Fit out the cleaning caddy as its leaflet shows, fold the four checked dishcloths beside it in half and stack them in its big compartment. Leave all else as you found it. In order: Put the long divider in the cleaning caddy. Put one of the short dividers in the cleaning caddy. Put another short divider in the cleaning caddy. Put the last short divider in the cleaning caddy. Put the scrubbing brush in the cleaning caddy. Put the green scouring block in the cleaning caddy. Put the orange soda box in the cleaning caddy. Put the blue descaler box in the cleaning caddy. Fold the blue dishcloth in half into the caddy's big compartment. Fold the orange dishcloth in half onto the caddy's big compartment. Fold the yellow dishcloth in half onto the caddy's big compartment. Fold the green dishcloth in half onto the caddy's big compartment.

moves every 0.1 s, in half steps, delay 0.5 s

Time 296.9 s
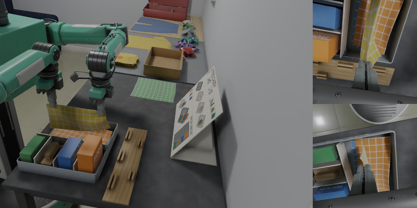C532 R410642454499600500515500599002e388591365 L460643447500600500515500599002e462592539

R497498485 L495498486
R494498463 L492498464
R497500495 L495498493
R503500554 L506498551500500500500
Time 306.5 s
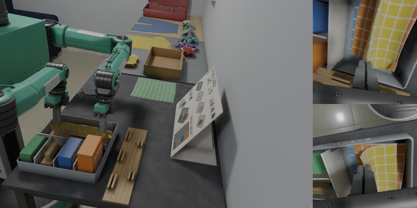C532 R411666454496597476514524596002e405597378 L460667447496597476514524596002e466611553

R498506494497500499500 L498506494497500499500
R497506492497500499500 L497506492496500501500
R497506492496500501500 L495506493
R497506492 L497506492497500499500
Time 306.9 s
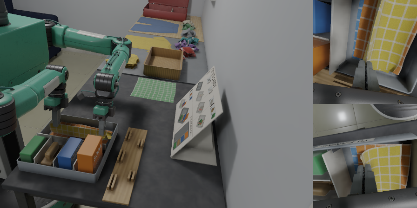C532 R410668452496596474514526595002e404598377 L460669445496596474514526595002e466613552

R498506494498500501500 L498506494497500499500
R498506494497500499500 L498506494496500501500
R498506494496500501500 L497506492
R495506493 L497506492
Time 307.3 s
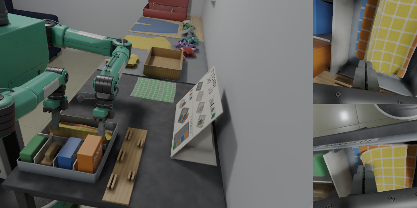C532 R410669451496596472514528595002e404599377 L459670443496596472514528595002e466615551

R497506492497500499500 L497506492497500499500
R497506492497500499500 L497506492496500501500
R497506492496500501500 L497506495
R498506494 L497504495496500501500
